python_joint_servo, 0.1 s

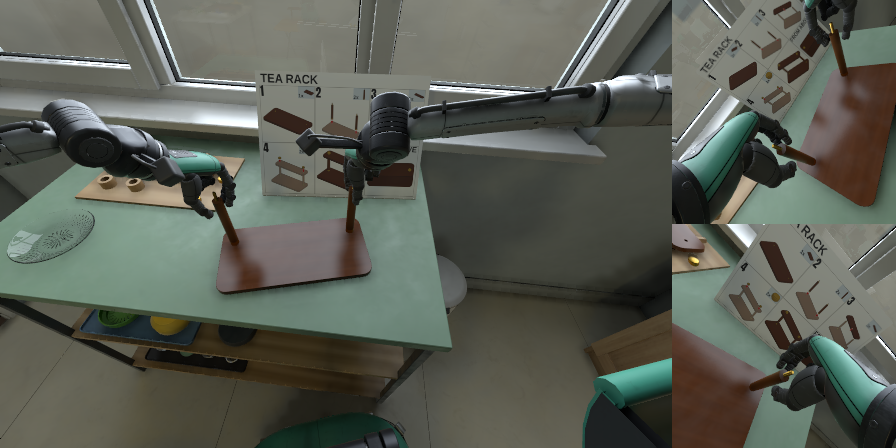R joints 116 47 -116 116 58 -66 83, 525 -142 136, 0 -1 -100, 100 -10 0, 26, tips 15 26 125, 23 67 125, 6 67 126, -10 41 63, -22 40 57. L joints 107 55 -107 107 83 -44 16, 530 127 136, 0 0 -100, -76 65 0, 26, tips 15 -27 124, 24 -67 126, 6 -68 125, -10 -41 64, -22 -40 58. Torso joints 243. Base. Head -11 41. Camera 136 -17 493, 65 -15 -75, -20 -98 3
right.servo_j([2.018, 0.828, -2.017, 2.017, 1.008, -1.149, 1.456])
right.gripper.move(0.026)
right.move_thumb(0.015, 0.026, 0.125)
right.move_index(0.023, 0.067, 0.125)
right.move_middle(0.006, 0.067, 0.126)
right.move_ring(-0.010, 0.041, 0.063)
right.move_little(-0.022, 0.040, 0.057)
left.servo_j([1.872, 0.951, -1.863, 1.875, 1.455, -0.767, 0.276])
left.gripper.move(0.026)
left.move_thumb(0.015, -0.027, 0.124)
left.move_index(0.024, -0.067, 0.126)
left.move_middle(0.006, -0.068, 0.125)
left.move_ring(-0.010, -0.041, 0.064)
left.move_little(-0.022, -0.040, 0.058)
torso.move(0.243)
base.move(0.000, 0.000, 0.000)
head.move(-0.200, 0.720)

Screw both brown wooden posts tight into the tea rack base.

right.servo_j([2.025, 0.935, -2.040, 2.006, 1.106, -0.881, 1.009])
right.move_thumb(0.014, 0.026, 0.125)
right.move_index(0.023, 0.067, 0.126)
right.move_ring(-0.010, 0.041, 0.064)
right.move_little(-0.022, 0.040, 0.058)
left.servo_j([1.896, 0.913, -1.890, 1.970, 1.112, -0.917, 0.912])
left.move_middle(0.006, -0.069, 0.125)
left.move_ring(-0.010, -0.040, 0.065)
torso.move(0.244)
